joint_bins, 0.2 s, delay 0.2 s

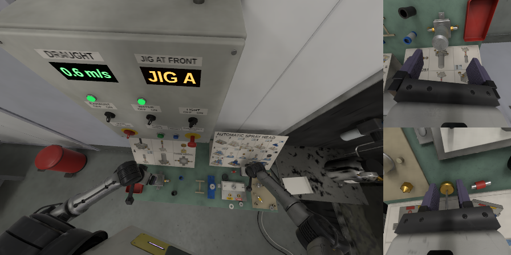R joints 32 36 -76 68 52 -54 25, 426 -290 19, 0 0 -100, -25 97 0, 38. L joints -25 40 -18 141 25 -99 41, 196 264 245, 0 0 -100, 0 100 0, 94. Torso joints 517. Base. Camera 218 20 939, 41 14 -90, 32 -95 0

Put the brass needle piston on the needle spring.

128 128 128 128 128 128 128 103 128 128 128 128 128 128 128 255 128 128 128 128
